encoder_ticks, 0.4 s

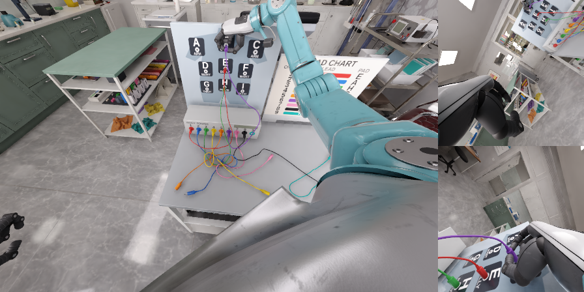R joints 68 44 -13 66 76 -76 -57, 640 -413 376, 48 2 -87, 59 74 34, 3, tips 16 34 106, 18 57 107, 7 46 62. L joints -9 21 29 128 63 -61 -45, 429 338 182, 55 -6 -83, -71 50 -50, 13, tips 18 -27 107, 17 -67 108, 7 -43 74. Torso joints 349. Base. Head -33 52. Camera 117 -41 598, 51 -34 -79, -55 -84 0
2820,2552,1897,2802,2911,1182,1403,3,16,34,106,18,57,107,7,46,62,1947,2282,2379,3504,2768,1357,1531,13,18,-27,107,17,-67,108,7,-43,74,349,0,0,2048,1669,2640

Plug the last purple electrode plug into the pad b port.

2838,2545,1892,2766,2909,1182,1381,0,17,41,103,20,49,101,7,46,62,1947,2281,2379,3505,2768,1357,1531,12,18,-27,107,17,-67,108,7,-43,74,349,0,0,2048,1670,2640
